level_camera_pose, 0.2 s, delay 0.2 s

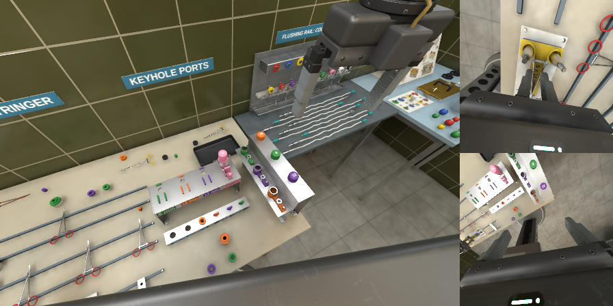R 164 173 228, 0 100 0, 99 0 14, 110. L -512 647 -101, 0 100 0, -43 0 91, 19. Base. Camera 695, 0 79 61, 100 0 0
R541543307500600500599500514110 L372662225500600500457500591019 B500500500

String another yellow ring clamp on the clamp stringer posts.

L372662225500600500457500590031
